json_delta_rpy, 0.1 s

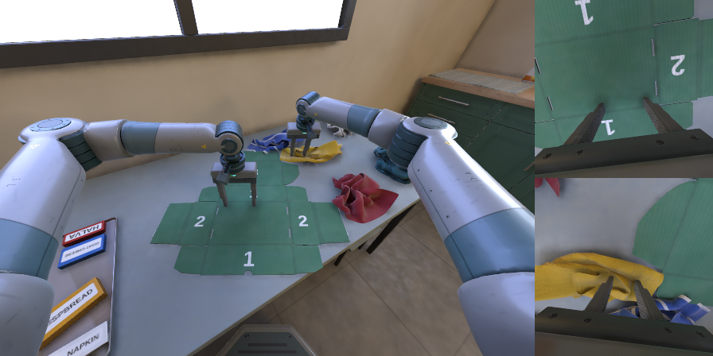R 828 -143 23, 26 0 -97, -1 100 0, 48. L 540 98 15, 0 0 -100, -1 100 0, 89. Base. Head 0 43. Camera 138 1 510, 73 0 -68, 0 -100 0

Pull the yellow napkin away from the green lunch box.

{"right": {"position": {"x": -0.2, "y": -0.4, "z": -0.4}, "rotation": {"roll": -0.2, "pitch": 0.1, "yaw": 0.0}, "grip": 0.37}, "left": {"grip": 0.70}}
